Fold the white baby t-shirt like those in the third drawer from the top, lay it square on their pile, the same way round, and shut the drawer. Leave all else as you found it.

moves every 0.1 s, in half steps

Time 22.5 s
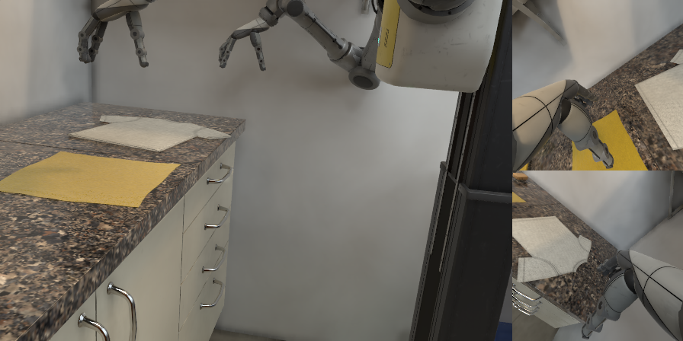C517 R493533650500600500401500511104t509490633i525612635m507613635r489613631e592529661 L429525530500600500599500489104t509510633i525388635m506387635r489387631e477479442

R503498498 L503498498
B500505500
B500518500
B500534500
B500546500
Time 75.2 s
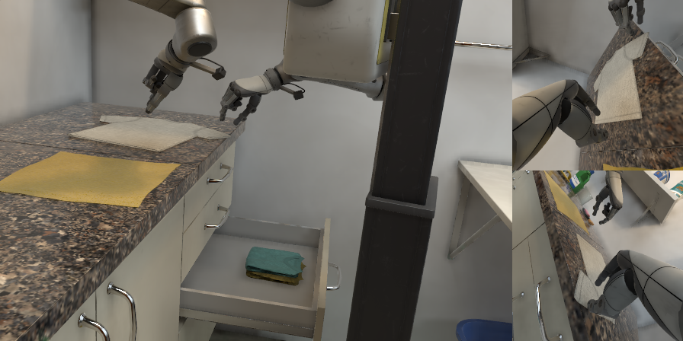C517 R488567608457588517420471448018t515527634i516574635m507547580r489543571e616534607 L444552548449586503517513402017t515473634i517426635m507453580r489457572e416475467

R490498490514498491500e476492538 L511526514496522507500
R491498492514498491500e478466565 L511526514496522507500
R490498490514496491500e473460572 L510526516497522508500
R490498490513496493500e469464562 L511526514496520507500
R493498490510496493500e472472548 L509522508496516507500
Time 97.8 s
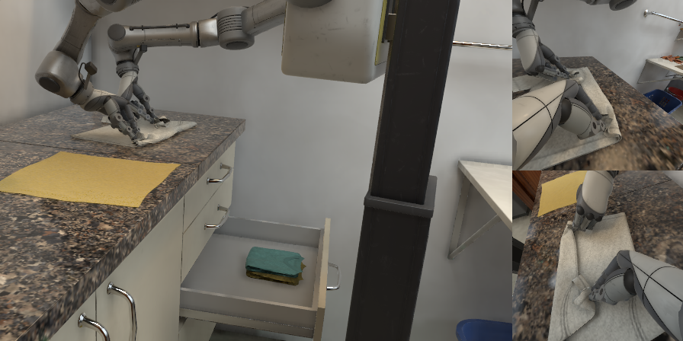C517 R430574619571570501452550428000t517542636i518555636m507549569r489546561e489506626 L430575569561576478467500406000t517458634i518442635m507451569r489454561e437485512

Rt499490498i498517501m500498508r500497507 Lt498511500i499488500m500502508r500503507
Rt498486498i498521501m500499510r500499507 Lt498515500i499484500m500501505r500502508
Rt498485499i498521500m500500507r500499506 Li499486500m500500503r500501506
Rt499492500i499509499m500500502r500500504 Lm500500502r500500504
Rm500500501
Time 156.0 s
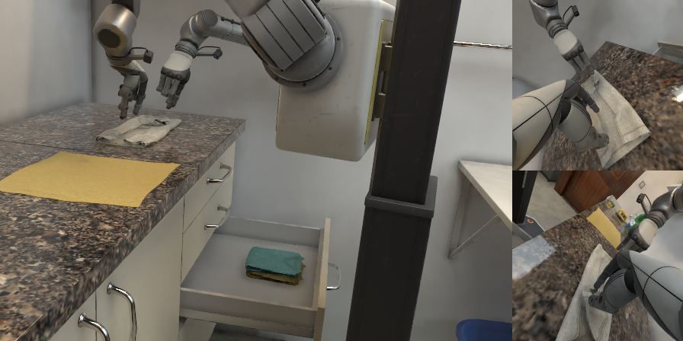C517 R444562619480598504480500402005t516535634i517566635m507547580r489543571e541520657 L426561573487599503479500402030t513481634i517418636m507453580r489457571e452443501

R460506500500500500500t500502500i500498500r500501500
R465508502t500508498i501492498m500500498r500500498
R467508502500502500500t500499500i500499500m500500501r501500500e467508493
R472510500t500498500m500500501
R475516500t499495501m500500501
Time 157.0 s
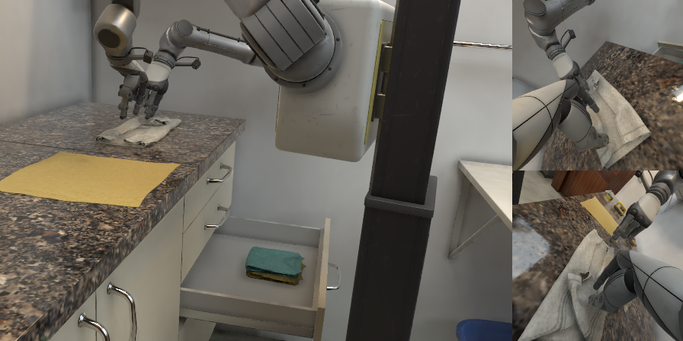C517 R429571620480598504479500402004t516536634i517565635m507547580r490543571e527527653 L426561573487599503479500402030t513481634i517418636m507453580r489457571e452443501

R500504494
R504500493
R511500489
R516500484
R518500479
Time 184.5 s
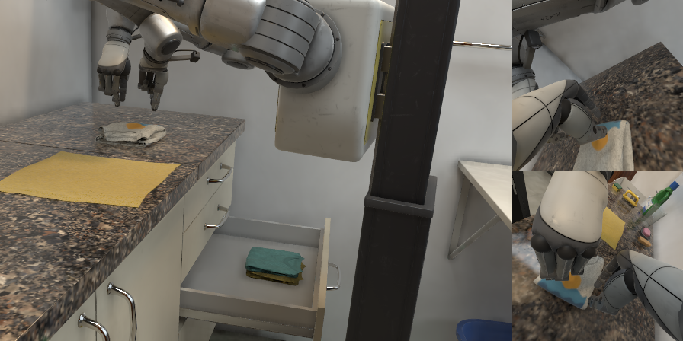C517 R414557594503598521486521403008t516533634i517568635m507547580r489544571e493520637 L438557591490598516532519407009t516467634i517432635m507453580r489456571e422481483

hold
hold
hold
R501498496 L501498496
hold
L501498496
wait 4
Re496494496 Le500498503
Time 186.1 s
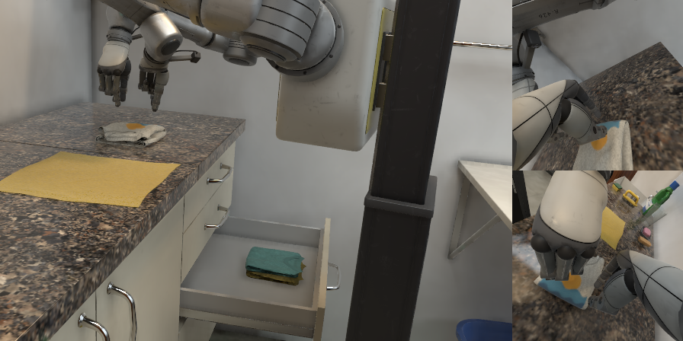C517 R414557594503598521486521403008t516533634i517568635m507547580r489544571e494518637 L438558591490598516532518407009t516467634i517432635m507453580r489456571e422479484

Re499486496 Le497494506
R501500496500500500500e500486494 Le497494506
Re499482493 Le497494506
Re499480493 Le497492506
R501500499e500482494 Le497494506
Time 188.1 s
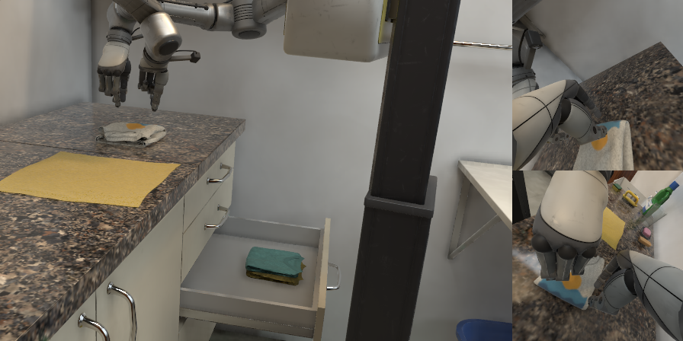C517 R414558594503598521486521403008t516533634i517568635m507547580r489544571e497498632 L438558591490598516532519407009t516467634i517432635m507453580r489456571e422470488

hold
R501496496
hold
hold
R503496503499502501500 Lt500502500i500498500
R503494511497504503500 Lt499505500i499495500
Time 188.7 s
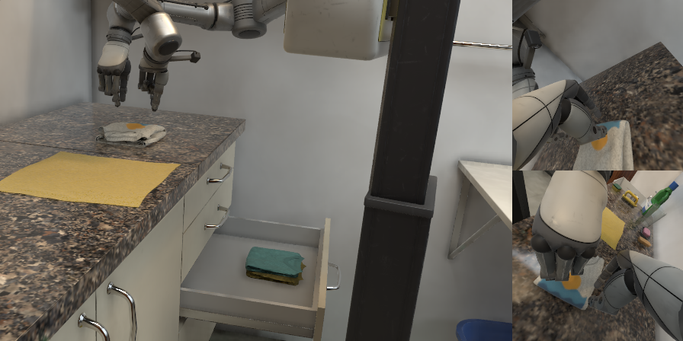C517 R414557594503598520485520403008t516533634i517568635m507547580r489544571e497498632 L438558591490598516532519407009t516467634i517431635m507453580r489456571e422470488

R506490525494508503500 Lt499508500i500491500
R509486537490512504500 Lt498510500i499489500
R513484547489516506500 Lt498511500i500489500
R513484552487518507500 Li500492500
R513486552486518506500 Lt499505500
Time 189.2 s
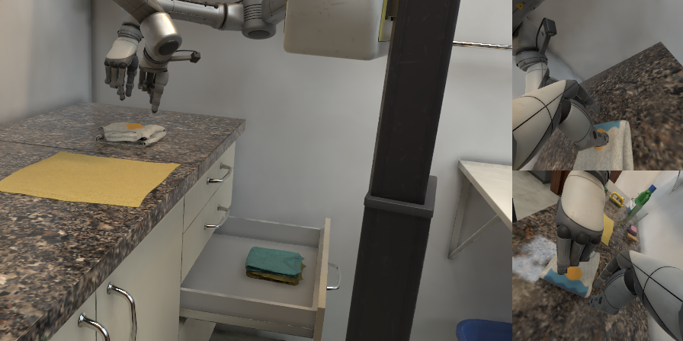C517 R416554605500599511473511404008t516533634i517568635m507547580r489544571e505498638 L438557591490598516532519407030t513481634i516417635m507453580r489456571e422470488

R514486551486518506500
R516486547487520507500
R516486544486520509500
R517488542484518507500
R519492538486516506500
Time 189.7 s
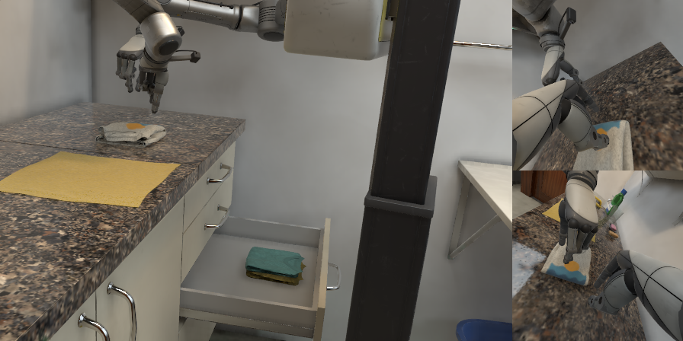C517 R419551617495600498457496410008t516533634i517568635m507547580r489544571e517498644 L438557591490598516532519407032t513483634i516416635m507453580r489456571e422470488

R511494523493510504500 Le504474516
Le510450532
Le514442540
R503498497500502500500e492502497 Le517446540
R509494511494508503500e510498504 L499496496
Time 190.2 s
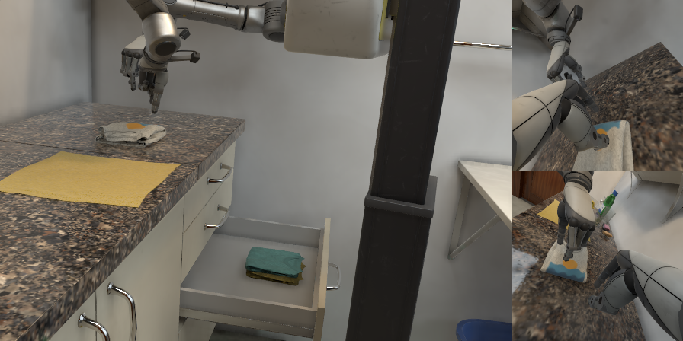C517 R420551621493600495452492412008t516533634i517568635m507547580r489544571e520498645 L438558591490598516532519407033t513483634i516415635m507453580r489456571e424460495

R517494525489514506500 L499496496500502500500
R518492530487518507500 L497496494499504499500
R520494528486520506500 L494498494497504500500
R520494523484518507500 L493498493497506500500
R520496520486518509500 L490498493497508497500
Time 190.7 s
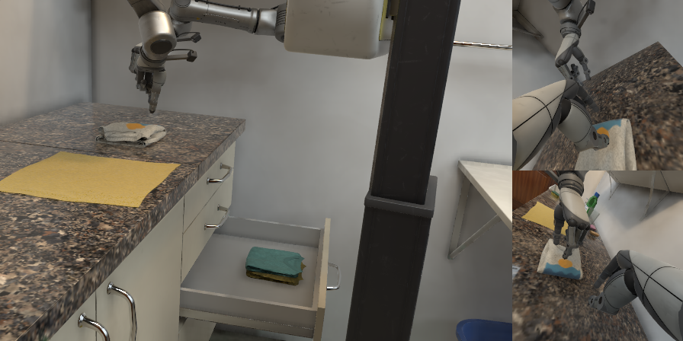C517 R424550628486598484440479423008t516533634i517568635m507547580r489544571e531500648 L436557590491598515529517406033t513483634i516415635m507453580r489456571e424456495

R521498513489518509500 L489498492497508497500
R524500510490518510500 L491498492497508497500
R528500508492518514500 L491498492497508497500
R535500507492518514500 L491498494499506499500
R540502506492518514500 L493500493499506499500
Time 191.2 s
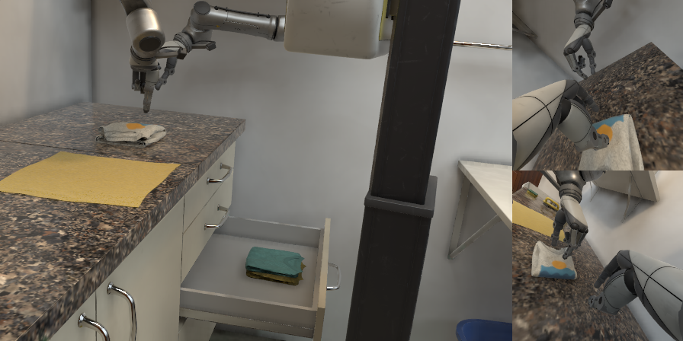C517 R430550631473594478431466436008t516533634i517568635m507547580r489544571e546503649 L433557589494599513523514404033t513483634i516415635m507453580r489456571e425452496

R544502504492518514500 L493500493497508497500
R548504503492518514500 L493500493496508499500
R551504503492520514500 L493498493496508499500
R554506500492520514500e572506490 L493498493497506497500
R555508498493518513500 L494498494499506499500
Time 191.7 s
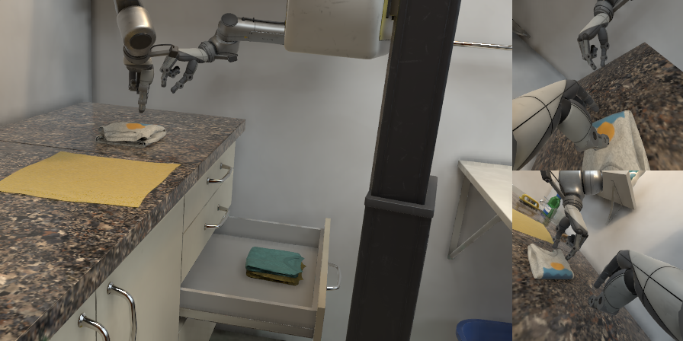C517 R442551633457588478426452452008t516533634i517568635m507547580r489544571e567505648 L431558588497599511516511402033t513483634i516415635m507453580r489456571e428446501

R557508497493518513500 L494500494499508499500
R558508496490518513500 L493500493497508497500
R561508496490518513500 L493500493497508497500
R561510496492518514500 L497498494499508499500
R558510493492518514500 L497498494497506500500
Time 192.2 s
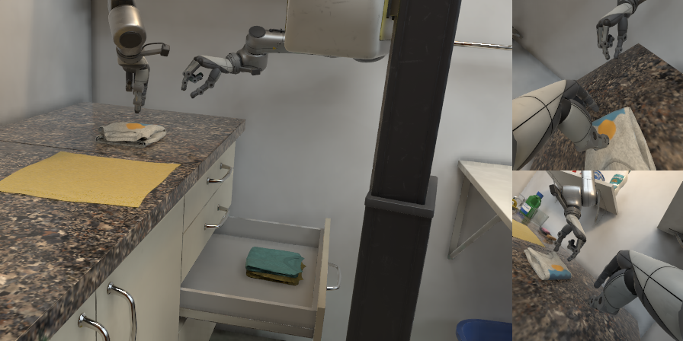C517 R457553633444580480426440469008t516533634i517568635m507547580r489544571e588509640 L429558587500600509509509401033t513483634i516415635m507453580r489456571e432441506

R558510490492518514500 L494500494496506499500
R558510490494516514500e563542436 L494502494497508497500
R558510487496516516500e559548426 L496500496497508497500
R558510481496514516500e556556412 L497500494497508497500
R564512479497514517500e555562397 L497500494497508500500
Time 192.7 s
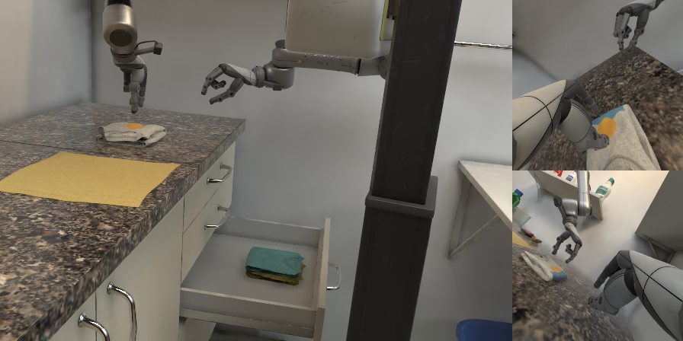C517 R472556631431571485431429484008t516533634i517568635m507547580r489544571e606520622 L428559587502600506502506400033t513483634i516415635m507453580r489456571e438439513

R566514473497514517500 L497500494497506500500
R566516470497514517500 L497502494497506497500
R565518466499512516500 L496502496497508497500
R565520463500512517500e524544371 L497502497499508499500
R562520460497512517500e514536373 L500502497499508499500e506508508
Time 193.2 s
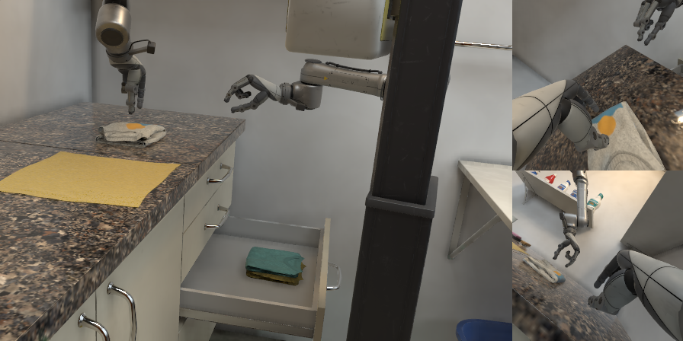C517 R490560624419559494441419493008t516533634i517568635m507547580r489544571e618533589 L427559586504600503496504400033t513483634i516415635m507453580r489456571e441439516

R559520460497514517500e505530376 L500500497499508499500e504508507
R555522459497514517500e497524381 L499500496496506499500e504508507
R549524459497512517500e490520391 L499502496496506499500
R544524459500510514500e486512407 L499502499499506499500
R539526457500508511500e487506419 L500504500499508499500
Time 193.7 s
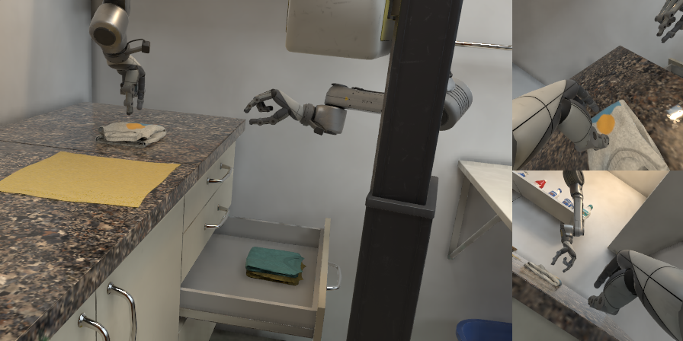C517 R504566615411546504454411501008t516533634i517568635m507547580r489544571e618539557 L426560586506600501489501401033t513483634i516415635m507453580r489456571e442441517

R537528452499508510500e486504424 L501504499499506499500
R534530449501508510500e483502427 L501506499499504499500
R532532445501508510500e481498431 L500512497
R527532442501508510500e480496438 L501518496
R521530445500506508500e489494455 L501520496
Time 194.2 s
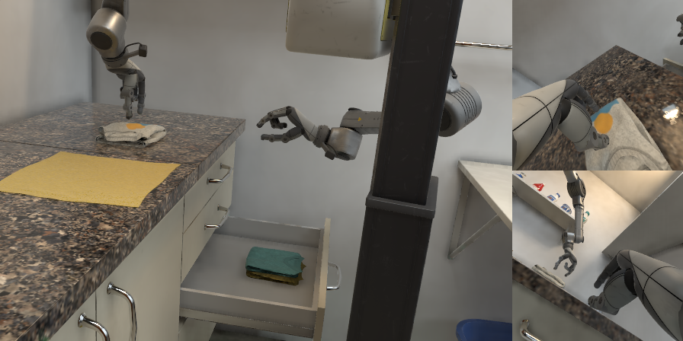C517 R513574602408538512462407504008t516533634i517568635m507547580r489544571e614538537 L426563586507600499486500401033t513483634i516415635m507453580r489456571e442445519

R517526452500504506500e500492475 L501518499
R513520465500504506500e506494491 L501514499
R508512477e506496500 L501506499
R503506489e504498504 L501502499
hold
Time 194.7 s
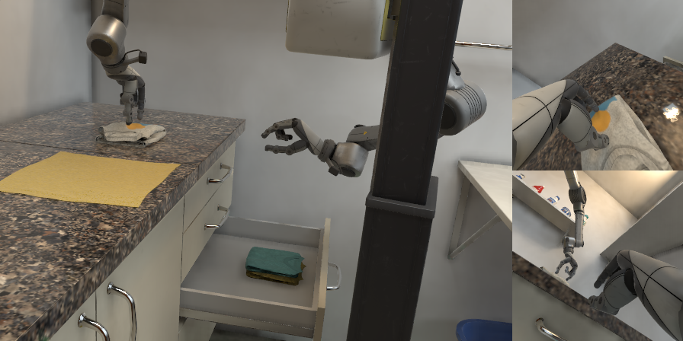C517 R516578594407534515467406505008t516533634i517568635m507547580r489544571e615537533 L426567586507600499486500401033t513483634i516415635m507453580r489456571e442448519

R500498497
hold
hold
L501502496
L501506496
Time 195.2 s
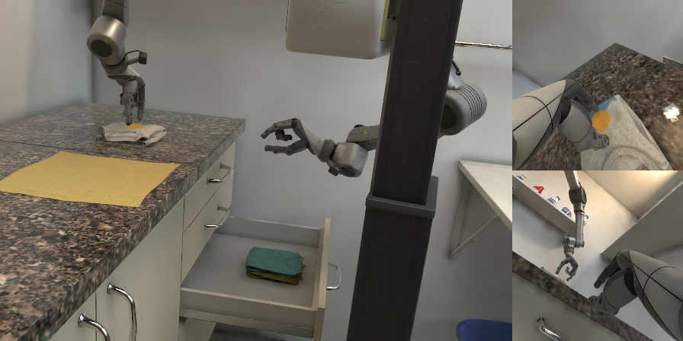C517 R516578594407534515466406505008t516533634i517568635m507547580r489544571e615537533 L426567586507600499486500401033t513483634i516415635m507453580r489456571e442448519

L501510499
L501510499
L503510497
L500508497
L500508497500502503500
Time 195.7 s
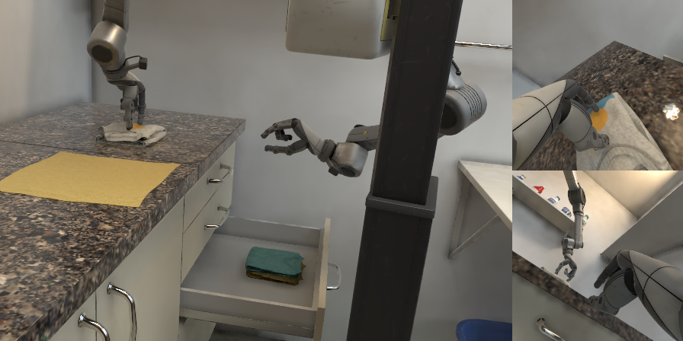C517 R515578594407534515466406505008t516533634i517568635m507547580r489544571e615537533 L426570586507600499486500401033t513483634i516415635m507453580r489456571e441451519

L501510496
L503510497500500500500
L503510497
L501510499
L501508499
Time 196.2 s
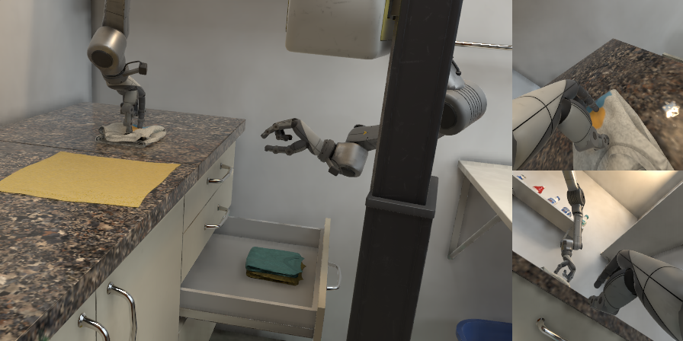C517 R515578594407534515466406505008t516533634i517568635m507547580r489544571e615537533 L426574586507600499485500401033t513483634i516415635m507453580r489456571e442454519

L501504496
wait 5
L501498499
hold
L501500499
L501504499t500501499e494512497
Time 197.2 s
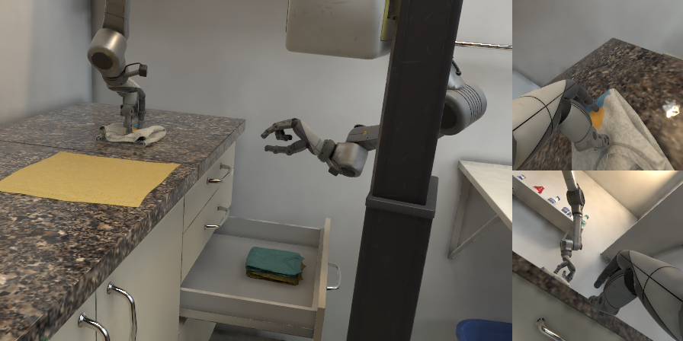C517 R515578594407534515466406505008t516533634i517568635m507547580r489544571e615537533 L427574586507600499485500401033t513483634i516416635m507453580r489456571e442455519

L501506499e493514496
hold
L503500497500498500500
L507500499500494500500t500499500
L508500497500492500500t500499501
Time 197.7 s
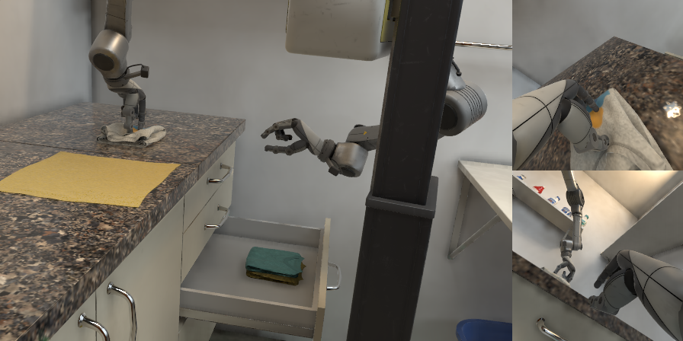C517 R515578594407534515466406505008t516533634i517568635m507547580r489544571e615537533 L427575586507600499488500401033t513484633i516416635m507453580r489456571e441455519

L511500497501490501500
L511500497501488501500
L514500497501486499500
L514500497501486499500i499499500
L514500497501484499500
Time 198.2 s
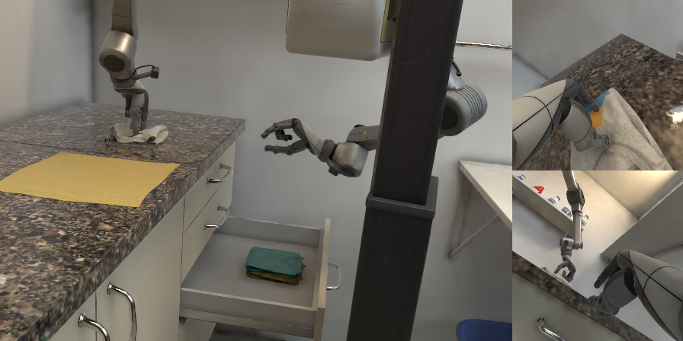C517 R516578594407534515466406505008t516533634i517568635m507547580r489544571e615537533 L430575586507600500500500400033t513483634i516415635m507453580r489456571e441453518

L514500497500484500500
L517500497500484500500
L517500497500482500500
L517502497501482499500
L517500497501482499500i501500500
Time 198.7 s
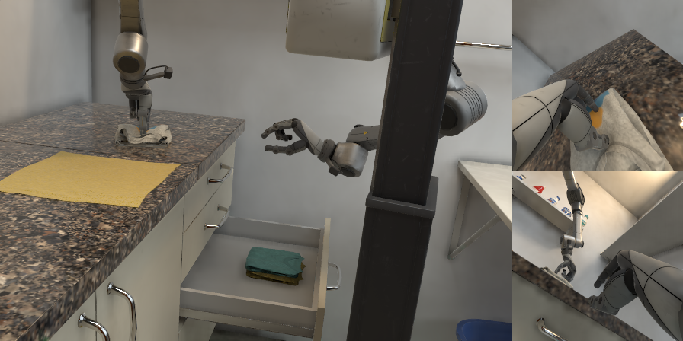C517 R516578594407534515466406505008t516533634i517568635m507547580r489544571e615537533 L433575586507600501514500401033t513483634i516415635m507453580r489456571e440452517

L517500497500480500500
L517500497501480501500
L520500497501480501500
L520500497501480499500
L518500496501478499500e479520476
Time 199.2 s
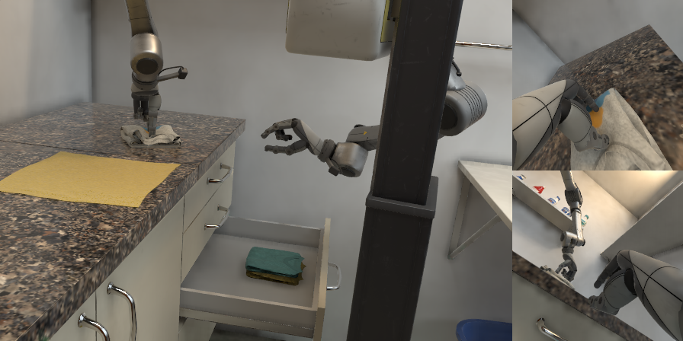C517 R516578594407534515466406505008t516533634i517568635m507547580r489544571e615537533 L438575586507600502533500406032t513483634i516415635m507453580r489456571e437453514

L520500497500478500500e473532470
L520502497500478500500e476536473
L516502496500482500500
Lt500501500
hold
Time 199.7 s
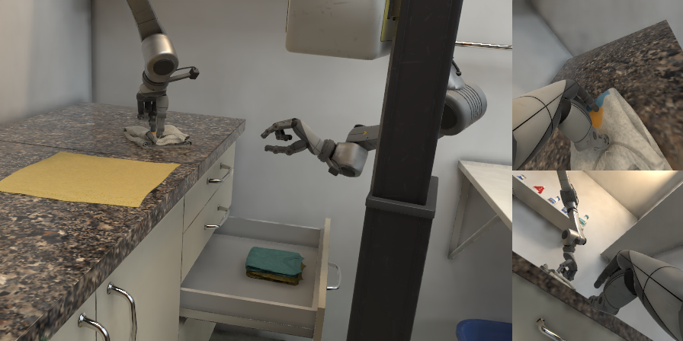C517 R516578594407534515466406505008t516533634i517568635m507547580r489544571e615537533 L441575586506600503546500411032t513482634i517415635m507453580r489456571e433458509

hold
L503500497
hold
Lt500501500i499500500
L508500497503492500500
L517502497503484500500
L520502497501478499500
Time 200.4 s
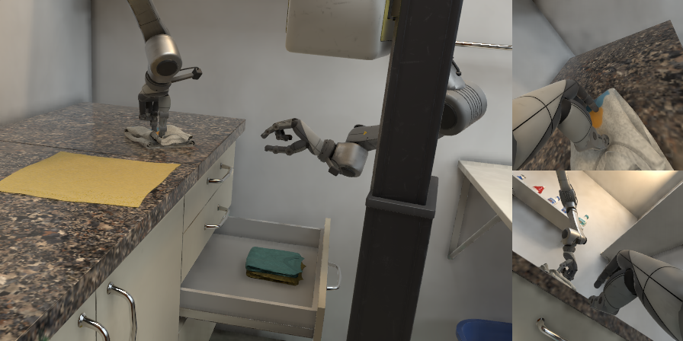C517 R515578594407534515466406505008t516533634i517568635m507547580r489544571e615537533 L442575586506600504551500414033t513483634i516415635m507453580r489456571e432460508

L521502496501478499500t500501500
L521502496500478500500
L521502499500478500500i501500500
L521502499501478501500
L523502497501478501500
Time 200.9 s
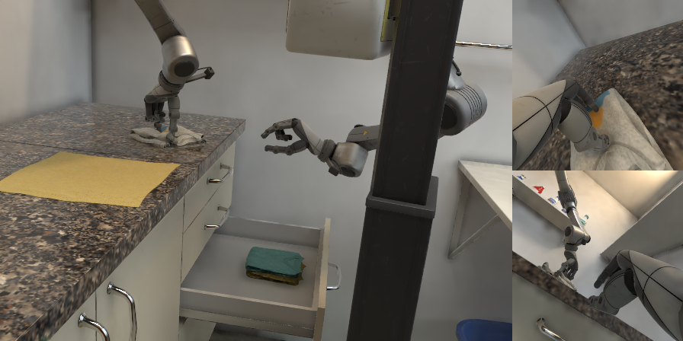C517 R516578594407534515466406505008t516533634i517568635m507547580r489544571e615537533 L447575586506600505567500426033t513483634i516415635m507453580r489456571e433463510

L523502497500476500500
L523500497500478500500
L520502497500478500500t500502500
L521502496500478500500
L523500497500478500500
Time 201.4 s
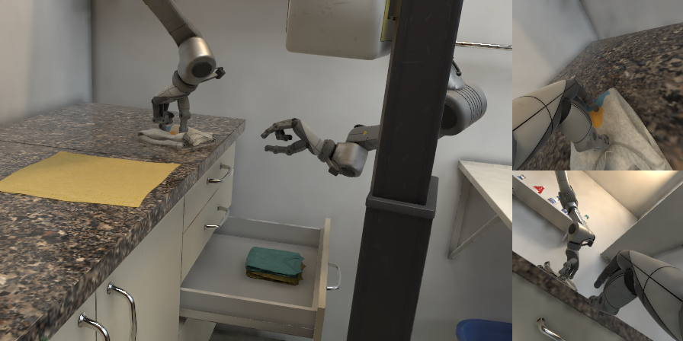C517 R515578594407534515466406505008t516533634i517568635m507547580r489544571e615537533 L452575586505600506581500441033t513483634i517415635m507453580r489456571e436467513

L523502497501480501500
L521502499501480501500
L520500497500480500500t500501501
L521502496500480500500
L521502496499482501500i499500501e513522510
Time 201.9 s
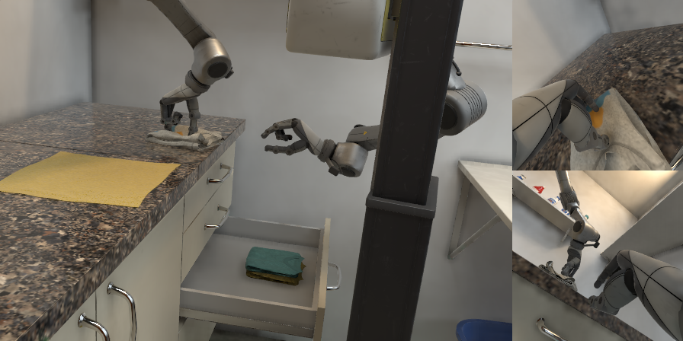C517 R515578594407534515466406505008t516533634i517568635m507547580r489544571e615537533 L457575586504600507590500457033t513483634i517415635m507453580r489456571e440470517

L520500497499482501500e510530504
L520502497500482500500e510530504
L520502497501484501500i500501500e510530504
L520502497501484501500t500502500i500501499e508534500
L520502497500484500500e510532501
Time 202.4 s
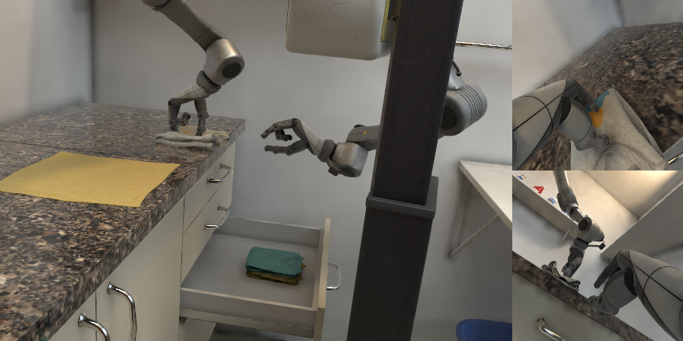C517 R515578594407534515466406505008t516533634i517568635m507547580r489544571e615537533 L461575586502600507596500471032t513482634i516416636m507453580r489456571e442477517

L518502499500486500500i500500499e511528503
L517502497500488500500i500499500e511528503
L517500497500488500500e510528501
L517502497501488501500e511526503
L517502497501490501500t500502500e510530499
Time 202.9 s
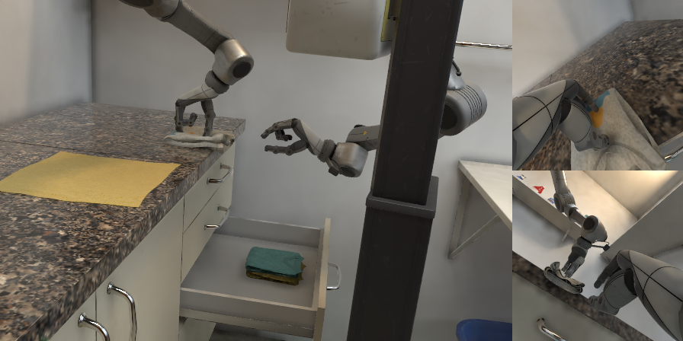C517 R515578594407534515466406505008t516533634i517568635m507547580r489544571e615537533 L465575586502600508598500483033t513483634i516415635m507453580r489456571e444483517

L517502497e508526497
L516502496e507522499
L516502496t500503500i501500500e506520497
L514500497e506522497
L513502499e507520499
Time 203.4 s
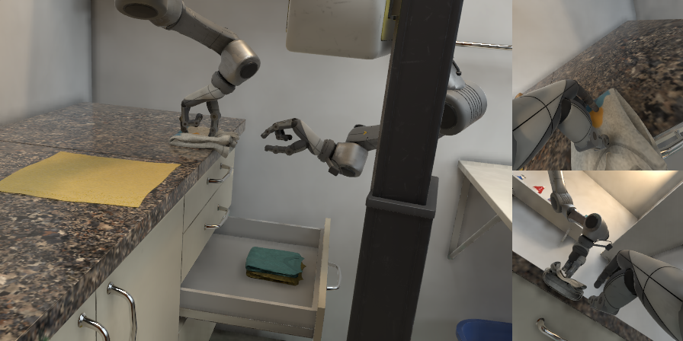C517 R515578594407534515466406505008t516533634i517568635m507547580r489544571e615537533 L469575586502600508599500485033t513483634i517416635m507453580r489456571e445489516

L511502497e506524494
L511500497e507522496
L511502497e506522494
L508502497e504512499
Le503508500
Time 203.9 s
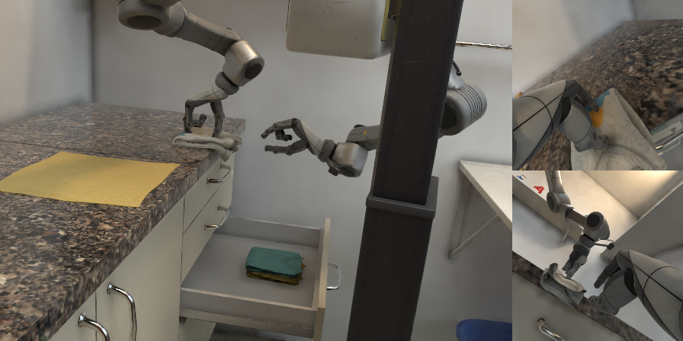C517 R515578594407534515466406505008t516533634i517568635m507547580r489544571e615537533 L471575586502600508599500485033t513483634i517416635m507453580r489456571e446493515

Lt500502500i499499500
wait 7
Rt500499500
Rt499493501i500508502m499500507
Rt496479503i501522503m499507528
Rt494466501i505534502m498535549 Lt500501500
